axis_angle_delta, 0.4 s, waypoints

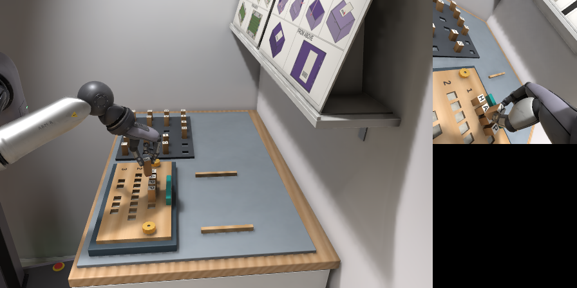R 443 -338 127, 0 1 -100, 99 14 0, 6, tips 13 26 104, 13 50 105, 6 38 52, -9 36 47. Base. Camera 389 -1061 552, 26 84 -47, 96 -28 3

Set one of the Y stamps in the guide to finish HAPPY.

position: -0.3 -6.0 -0.4; rotation: -0.01 0.00 -1.00 17.4; gripper: 0.0; thumb: 0.1 1.5 -0.5; index: 0.2 -1.4 -0.5; middle: 0.0 0.0 0.0; ring: 0.0 0.0 0.0
base: 0.0 0.0 0.0
